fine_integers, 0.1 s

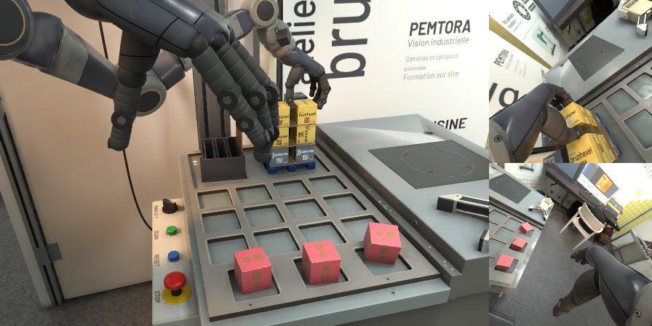R 398 -24 1040, 0 0 -100, 100 0 0, 96, tips 15 -12 123, 21 106 124, 4 106 125, -13 107 122, -28 104 102. L 562 568 879, -1 1 -100, -97 -23 1, 51, tips 15 -13 124, 21 -79 125, 4 -79 126, -12 -79 122, -28 -76 109. Base. Camera 458 -308 1157, -5 89 -44, 100 4 -2
39831,-2370,104002,22214,22209,-51,9600,1494,-1204,12306,2111,10564,12424,394,10632,12532,-1255,10668,12163,-2815,10436,10223,56169,56762,87858,24602,-19504,-268,5083,1489,-1328,12449,2136,-7926,12521,430,-7897,12561,-1233,-7937,12189,-2762,-7605,10935,0,0,0

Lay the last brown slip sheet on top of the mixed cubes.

39846,-2364,103995,22212,22207,-38,9600,1492,-1200,12307,2112,10562,12425,393,10631,12533,-1256,10666,12164,-2816,10434,10224,56129,56826,89659,24627,-19438,-209,5469,1491,-1094,12447,2131,-8083,12519,431,-8179,12559,-1232,-8291,12188,-2763,-8381,10937,-22,5,-1
